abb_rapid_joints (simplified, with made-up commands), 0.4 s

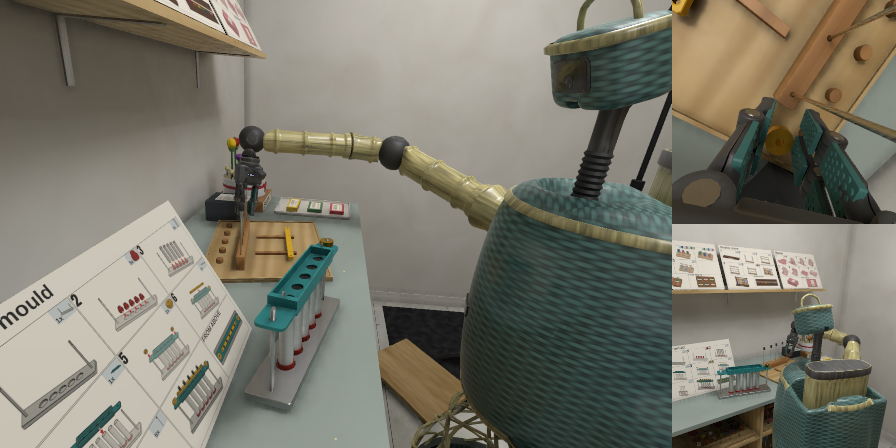R joints 106 38 76 70 113 85 -106, 919 -255 75, 1 20 -98, 69 71 15, 29. Torso joints 406. Base. Camera 282 745 474, 28 -89 -35, -94 -33 8
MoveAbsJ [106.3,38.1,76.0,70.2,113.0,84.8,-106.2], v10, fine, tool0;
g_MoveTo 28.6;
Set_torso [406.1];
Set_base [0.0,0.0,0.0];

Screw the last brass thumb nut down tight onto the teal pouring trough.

MoveAbsJ [107.9,30.0,77.5,57.6,114.6,91.3,-115.0], v200, fine, tool0;
g_MoveTo 22.9;
Set_base [0.0,0.1,0.0];
